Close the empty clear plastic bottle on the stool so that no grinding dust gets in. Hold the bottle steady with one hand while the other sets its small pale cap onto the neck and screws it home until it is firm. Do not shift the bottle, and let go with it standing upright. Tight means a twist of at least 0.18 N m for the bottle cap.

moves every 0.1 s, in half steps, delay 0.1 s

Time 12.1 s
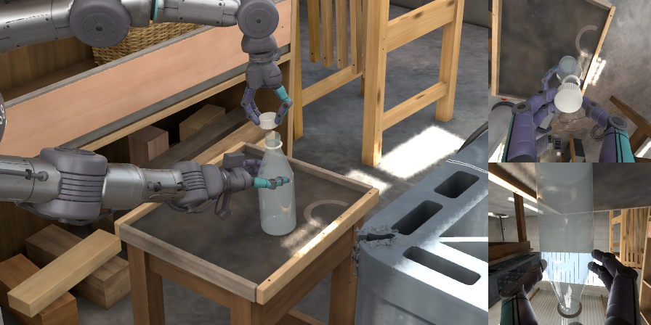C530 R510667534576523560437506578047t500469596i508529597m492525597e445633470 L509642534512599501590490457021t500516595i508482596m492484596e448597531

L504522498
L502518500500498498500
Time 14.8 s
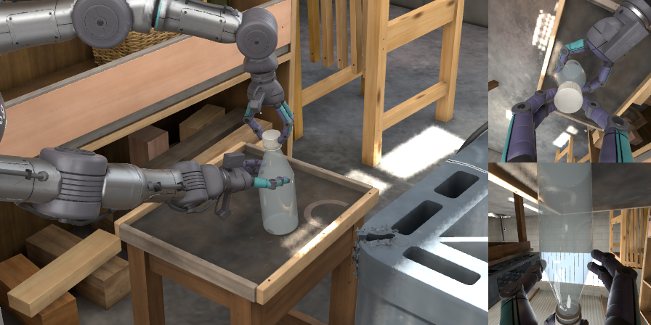C530 R510667534576523560437505578047t500468596i508529597m492525597e445633470 L510649534513599502410511543021t500516595i508483596m492485596e449600534

L502504500514610501500
L502504500514610501500
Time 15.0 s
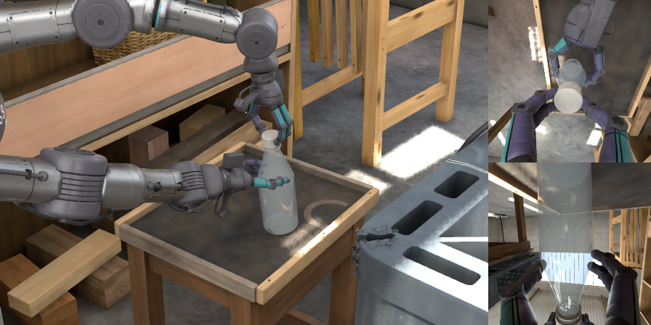C530 R510667534576523560437505578047t500468596i508529597m492525597e445633470 L510649534513599502434507575021t500516595i508483596m492485596e449600534

L500504500516610503500
L500504500516610503500
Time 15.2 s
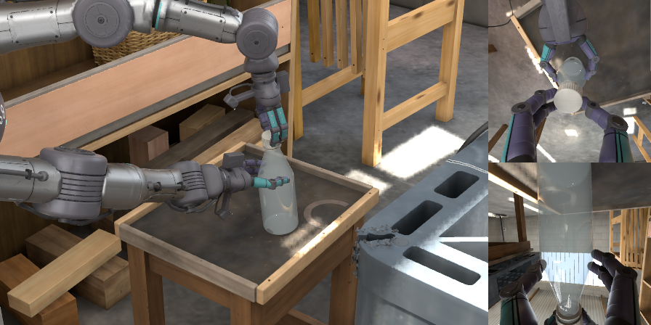C530 R510667534576523560437506578047t500469596i508529597m492525597e445633470 L510649534514599502469503595020t500515595i508483596m492485596e449600535

L500504500514602503500
Rt500520497i500483497m500486497 L500504500512586503500
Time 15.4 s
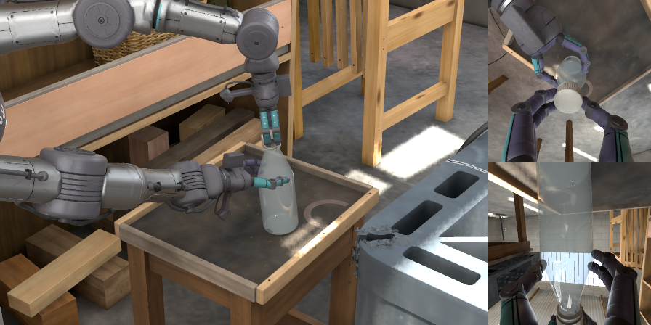C530 R510667534576523560437506578047t500469596i508529597m492525597e445633470 L510649534514599502498498600021t500515595i508483596m492485596e449601535

L500504500508570502500
Rt500521497i500482497m500484497 L500504500506554502500
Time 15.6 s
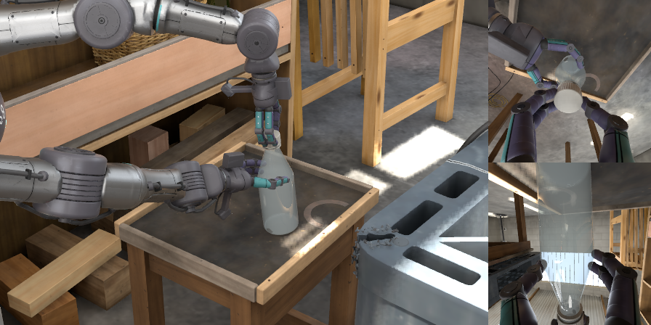C530 R510667534577523560437506578047t500469596i508529597m492525597e445633470 L510649534514599502536493593021t500515595i508482596m492485596e449601535

L500504500506540500500
L500506500504530500500
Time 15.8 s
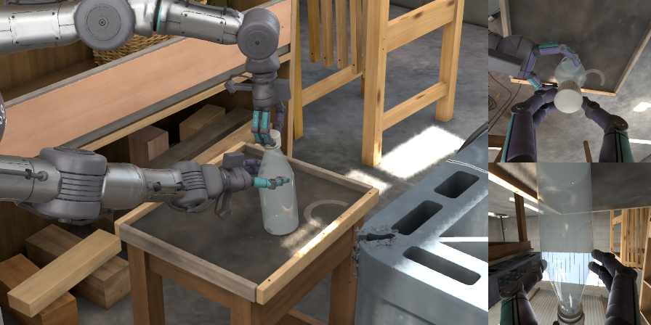C530 R510667534577523560438506578047t500469596i508529597m492526597e444633470 L511649534513599502552492585021t500515595i508482596m492485596e449602535

Rm500483496 L500506500502520500500
hold
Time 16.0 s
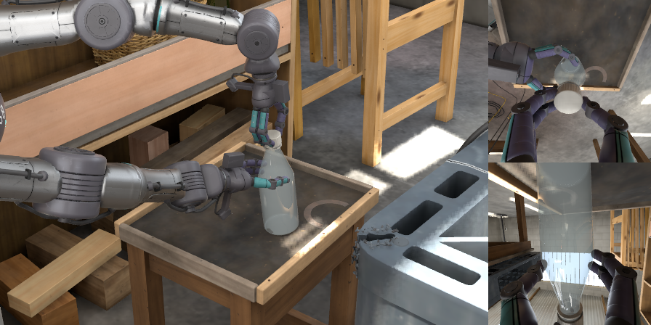C530 R510667534577523560438506578047t500469596i508529597m492525597e444633470 L511650534514599501560491580021t500516595i508483596m492485596e449602535

hold
L498504500500494502500t500478489i500521492m500518493
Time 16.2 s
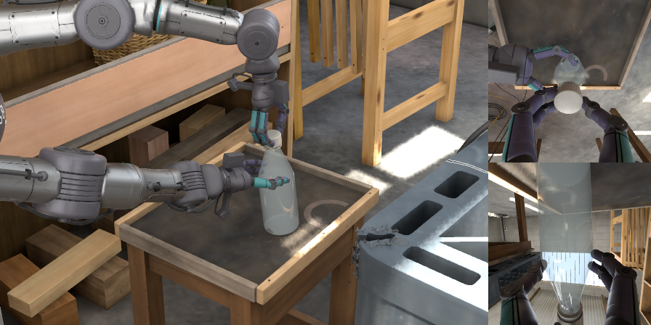C530 R510667534577523560438505578046t500469596i508529597m492525597e444633470 L511649533514599501561490578021t500516595i508483596m492485596e449602535

Rt500519497i500484497m500485496 L498502500500490502500t500492497i500508498m500507498
L500504500500492500500t500500499i500499500m500499500
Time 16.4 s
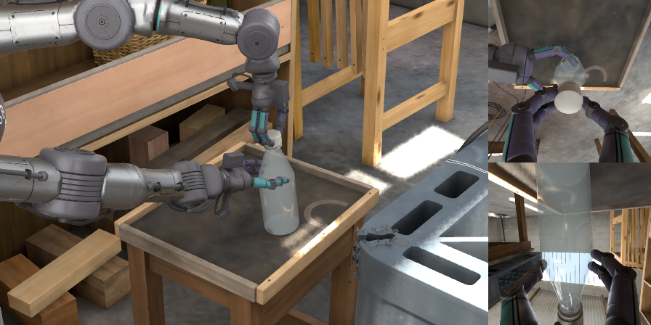C530 R510667534577523560438505578046t500469596i508528597m492525597e445633470 L510649534513599502559491580021t500516595i508483596m492485596e449602535

L500504500t500499500
Rt500518498m500486497 Lt500499500i500499500m500499500
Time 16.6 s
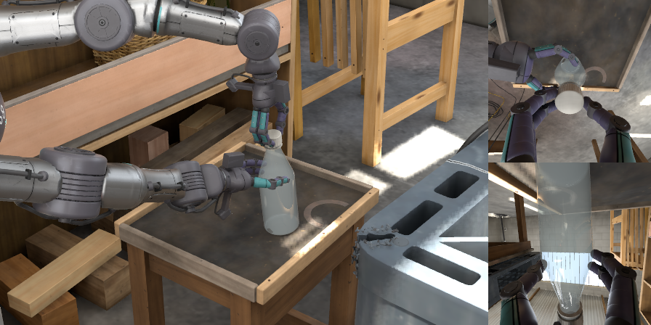C530 R510667534577523560438505578046t500469596i508528597m492525597e445633470 L511650534514599502557490581024t500518595i508482596m492484596e449603535

Ri500485497 Lt500499500i500499500m500499500
Ri500486498 Lt500502500i500497500m500497500
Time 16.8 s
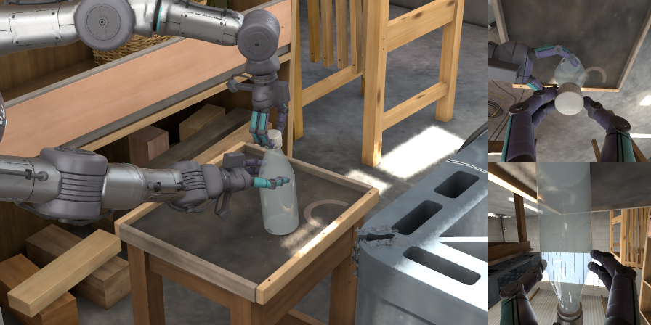C530 R510667534577523560437505578046t500469596i508528597m492525597e445633470 L511650534514599502557490581025t500519595i508481596m492483596e449602535

Rt500518498m500487498 Lt500505500i500495500m500493500
Lt500507501i500495501m500493501
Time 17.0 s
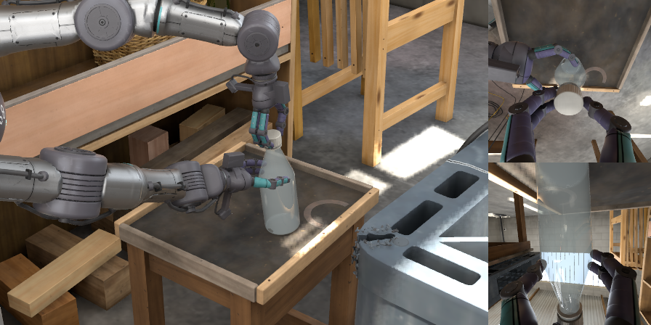C530 R510667534576523560437505578047t500469596i508528597m492525597e445633470 L511650534513599502557490581028t500519595i508480596m492481596e449602535

Lt500505501m500495501
hold
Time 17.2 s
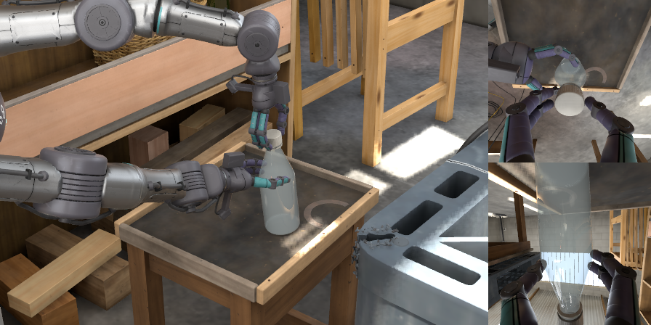C530 R510667534576523560437506578047t500469596i508528597m492525597e445633470 L511650534513599502557491581036t500524596i508477596m492477597e449602535

L500498500t500501500i500499500m500499500
L498490500t500504500i500496500m500496500
L496482500
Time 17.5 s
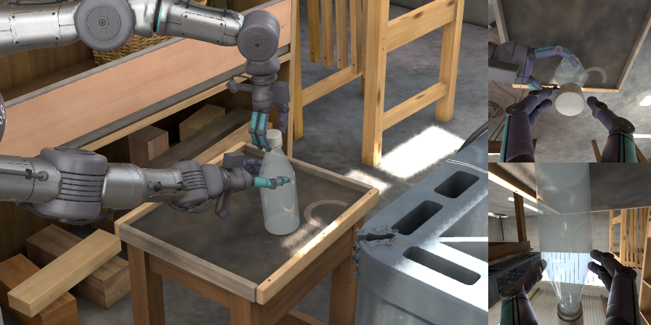C530 R510667534576523560437506578047t500469596i508528597m492525597e445633470 L511650534514599502557490581038t500525596i508476597m492476597e449603535

L492468500
L488454499
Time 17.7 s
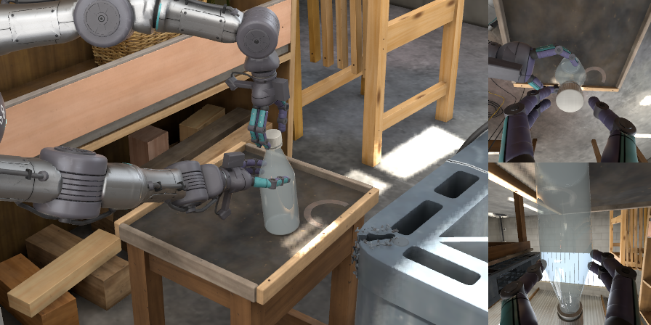C530 R510667534576523560437506578047t500469596i508528597m492525597e445633470 L510648534513599502557490581043t500527596i508473597m492473597e449600535

R502498500498500502500 L474444499
R506500500498500506500 L458442498
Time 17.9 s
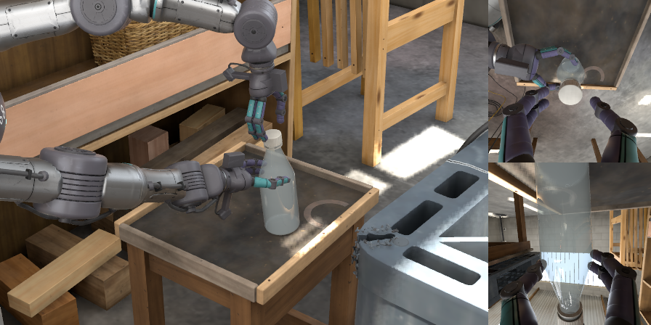C530 R510667534576523560437506578047t500469596i508528597m492525597e445633470 L509644534514599502557490581045t500529596i508472597m492472597e448595536

R508500502497500510500 L452452499
R508500502499500510500t500514499i500490499m500490498 L458466500
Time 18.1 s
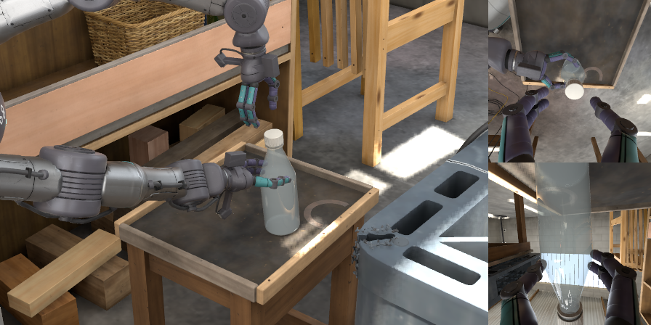C530 R510667534576525560437505578047t500469596i508528597m492525597e444632471 L505637533514599502557490581046t500529596i508472597m492472597e444586538

R506496504500500506500t500505500i500497500m500497500 L474484501
R504500502500500506500t500499500i500501500m500501500
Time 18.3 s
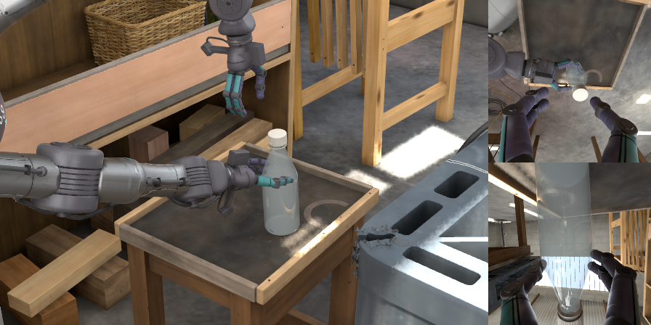C530 R511667534575528560437503577047t500468596i508528597m492525597e443632473 L500634533514599502557490581046t500529596i508472597m492472597e441579539

R502502498
Rt500499500m500501500
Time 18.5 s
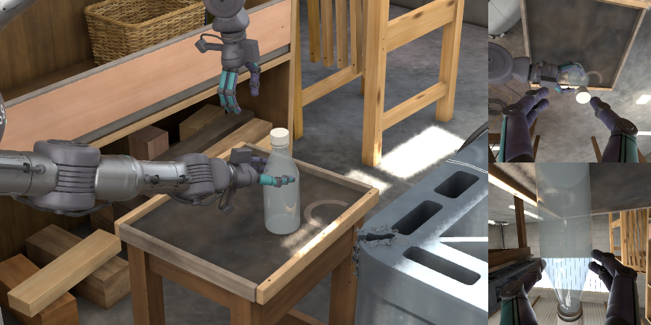C530 R512667535574530560437502577049t500467596i508529597m492526597e442632475 L499633533514599502557490582046t500529596i508472597m492472597e440577540

Ri500501500
R500500500t500498500i500503500m500503500 L500498500
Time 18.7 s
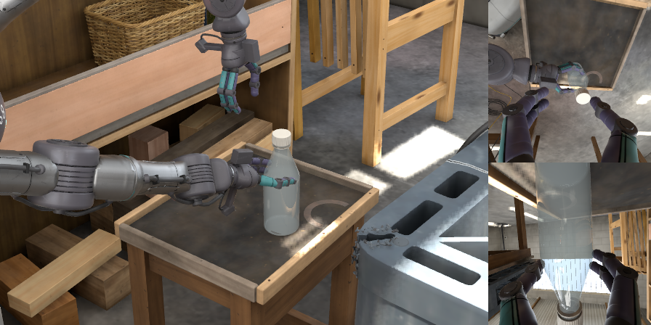C530 R512667534574530560437502577051t500466596i508530597m492527597e442632475 L499633533514599502557490582046t500529596i508472597m492472597e440577540

Rt500494500i500507500m500508500
Rt500491500i500509500m500512500
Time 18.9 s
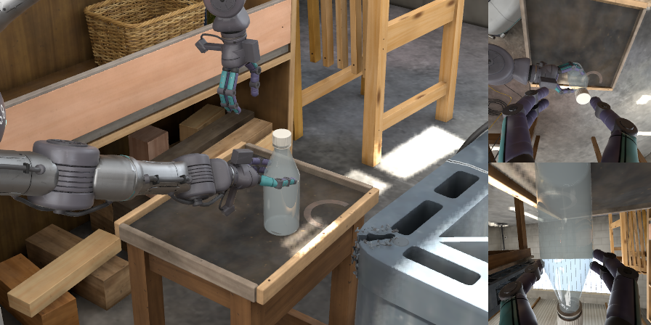C530 R512667534574530560437502577052t500466596i508531597m492528597e441632475 L499633533514599502557490582046t500529596i508472597m492472597e440577540

Rt500494500i500508500
Rt500498500
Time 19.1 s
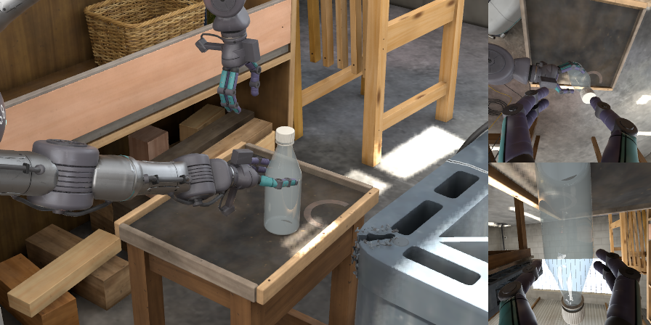C530 R512667534574530560437502577062t500461596i508536597m492534597e441633475 L499633533513599502557490581046t500529596i508472597m492472597e440577540

hold
hold
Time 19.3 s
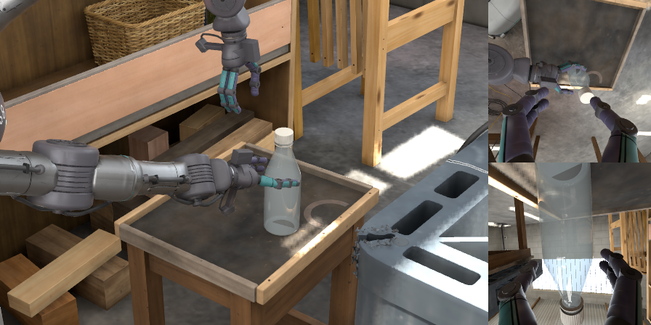C530 R512667534574530560437502577069t500459596i508540597m492539597e441633475 L499633533513599502557490581046t500529596i508472597m492472597e440577540

hold
R500494502500500498500t500499500i500501500m500502500
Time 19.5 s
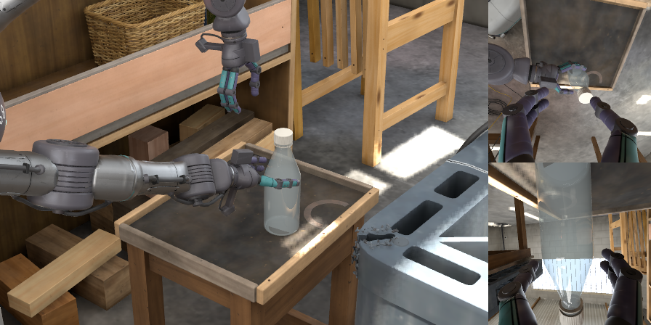C530 R512667534574530560437502577069t500459596i508540597m492539597e441633475 L499633533513599502557490581046t500529596i508472597m492472597e440577540

R496480506502498496500t500497500i500503500m500504500e521494473
R484490493500498498500e545478444
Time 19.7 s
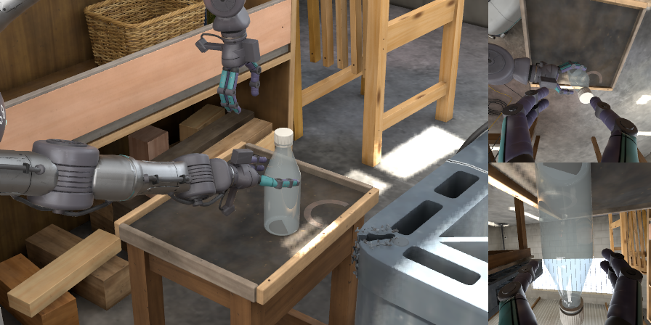C530 R512667534574530560437502577070t500459596i508540597m492540597e441632475 L499633533513599502557490581046t500529596i508472597m492472597e440577540

R472494470498500502500e556456427
R458496456e550448429
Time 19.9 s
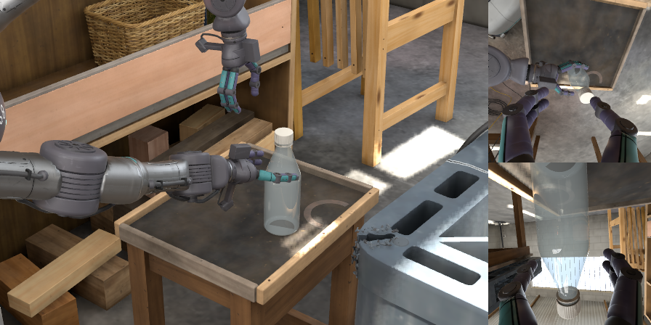C530 R511665535574528561436502577074t500457596i508542597m492543597e446630469 L499633533513599502557490581046t500529596i508472597m492472597e440578540

R448484457e536444436
R444480457e525446443
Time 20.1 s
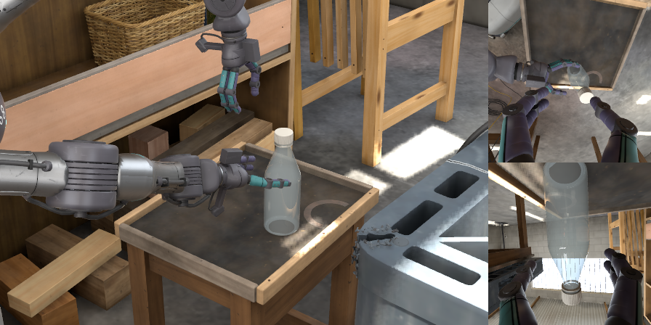C530 R507664530574530560437503577076t500456596i508543597m492543597e451625461 L499633533514599502557490581046t500529596i508472597m492472597e440577540

R454484465e516464459
R467488476500500500500
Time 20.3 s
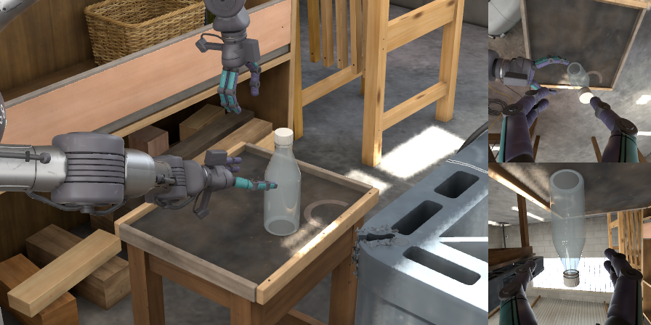C530 R501662525574530560437502577076t500456596i508543597m492543597e454619455 L499633533513599502557490581046t500529596i508472597m492472597e440577540

R483494489
R492496496
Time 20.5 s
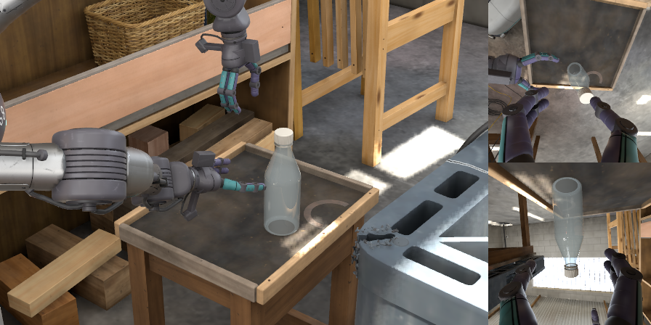C530 R497661522574530560437502577076t500456596i508543597m492543597e455617452 L499633533513599502557491581046t500529596i508472597m492472597e440578540

hold
hold
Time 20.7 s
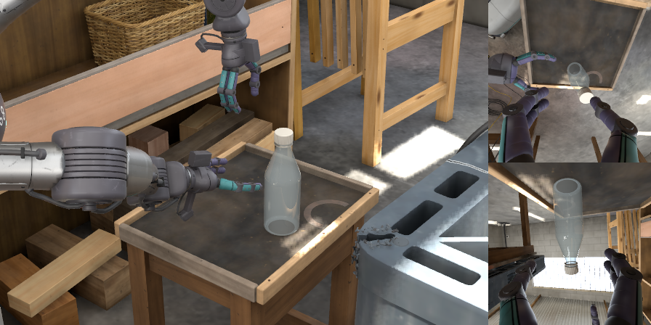C530 R497661522574530560437502577076t500456596i508543597m492543597e455616451 L499633533513599502557490581046t500529596i508472597m492472597e440578540

hold
hold
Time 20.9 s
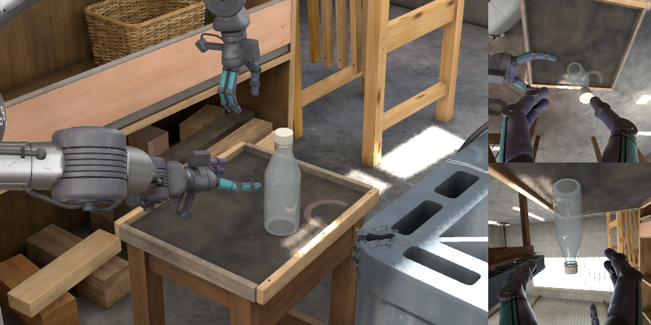C530 R496661522574530560437502577076t500456596i508543597m492543597e455616451 L499633533513599502557490581046t500529596i508472597m492472597e440578539

hold
hold
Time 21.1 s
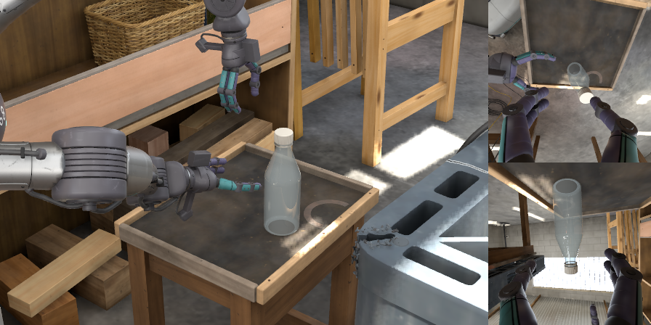C530 R496661522574530560437502577076t500456596i508543597m492543597e455616451 L499633533513599502557490581046t500529596i508472597m492472597e440578539

hold
hold
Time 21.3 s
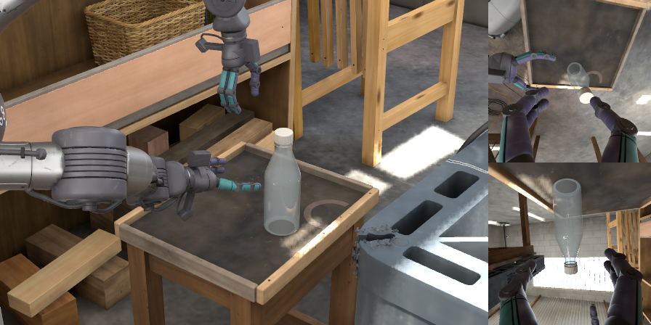C530 R496661522574530560437502577076t500456596i508543597m492543597e455616451 L499633533513599502557490581046t500529596i508472597m492472597e440578539

hold
hold
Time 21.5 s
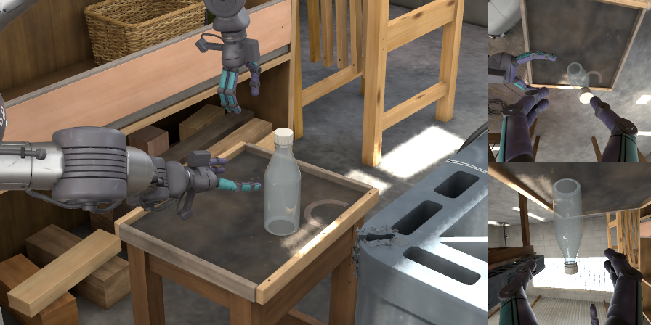C530 R496661522574530560437502577076t500456596i508543597m492543597e455616451 L499633533513599502557490581046t500529596i508472597m492472597e440578539

done
